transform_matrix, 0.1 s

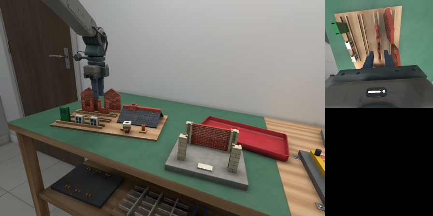R 512 458 103, 0 0 -100, 68 73 -1, 30. Camera 361 -291 305, 50 80 -33, 85 -52 5
matrix: -0.734 0.679 -0.003 0.512 0.679 0.734 -0.004 0.458 0.000 -0.005 -1.000 0.103; gripper: 0.030

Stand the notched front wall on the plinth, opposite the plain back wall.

matrix: -0.740 0.673 -0.005 0.512 0.673 0.740 0.004 0.458 0.006 0.000 -1.000 0.092; gripper: 0.014
